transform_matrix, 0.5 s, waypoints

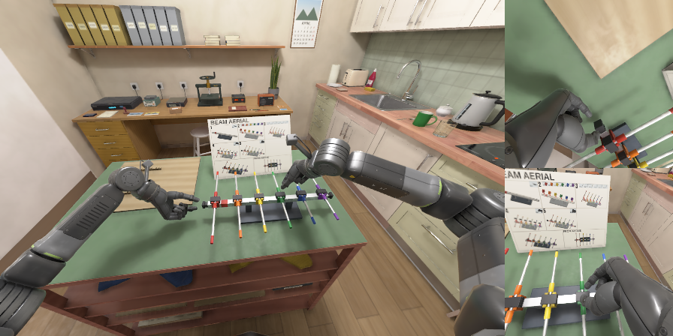R 495 -223 149, 10 48 -87, 85 -49 -17, 4, tips 15 33 124, 16 60 126, 6 44 75, -10 40 66, -22 39 60. L 527 100 79, 0 -94 -33, -4 -33 94, 17, tips 15 -24 124, 15 -69 125, 6 -44 74, -10 -40 66, -22 -39 60. Base. Head -12 36. Camera 92 -19 556, 77 -17 -61, -21 -98 1
right matrix: 0.511 0.854 0.096 0.495 0.730 -0.491 0.476 -0.223 0.453 -0.173 -0.874 0.149; gripper: 0.004; thumb: 0.015 0.033 0.124; index: 0.016 0.060 0.126; middle: 0.006 0.044 0.075; ring: -0.010 0.040 0.066; little: -0.022 0.039 0.060
left matrix: 0.999 -0.038 -0.004 0.527 -0.016 -0.331 -0.943 0.100 0.034 0.943 -0.332 0.079; gripper: 0.017; thumb: 0.015 -0.024 0.124; index: 0.015 -0.069 0.125; middle: 0.006 -0.044 0.074; ring: -0.010 -0.040 0.066; little: -0.022 -0.039 0.060
base: 0.000 0.000 0.000
head: -0.210 0.629

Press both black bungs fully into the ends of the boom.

right matrix: 0.836 0.529 0.148 0.483 0.279 -0.642 0.714 -0.330 0.473 -0.555 -0.685 0.148; thumb: 0.015 0.033 0.125; ring: -0.010 0.041 0.066; little: -0.021 0.039 0.060
left matrix: 0.999 -0.037 -0.004 0.527 -0.016 -0.331 -0.944 0.100 0.034 0.943 -0.331 0.079; ring: -0.010 -0.040 0.065; little: -0.021 -0.039 0.060
